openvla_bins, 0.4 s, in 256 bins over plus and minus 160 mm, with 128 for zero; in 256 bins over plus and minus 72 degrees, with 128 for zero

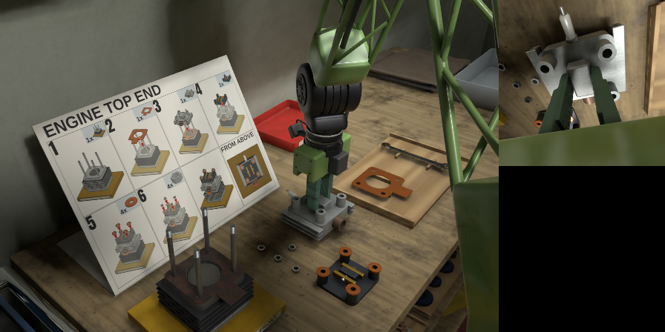R 131 75 939, 1 84 53, 68 -40 61, 26. Base. Camera 614, -1 -84 -54

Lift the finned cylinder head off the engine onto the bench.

129 137 134 128 128 128 0 128 128 128
